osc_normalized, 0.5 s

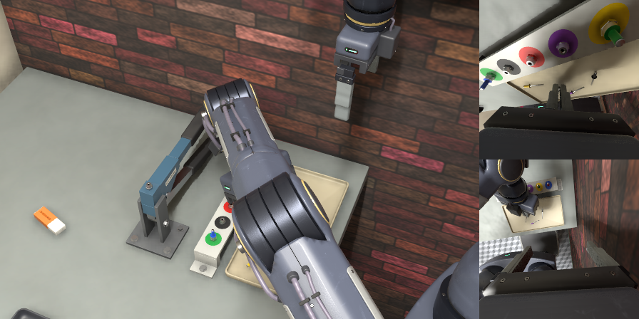R 349 -278 1032, 0 0 -100, 0 -100 0, 110. L 412 -142 807, -47 22 -86, -43 -90 0, 4. Camera 151 464 1688, 32 -60 -74, -89 -46 -2

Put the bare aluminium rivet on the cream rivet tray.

[0.000, 0.000, 0.000, 0.000, 0.000, 0.000, -1.00, -0.003, 0.000, -0.015, 0.002, 0.003, 0.000, 0.68]
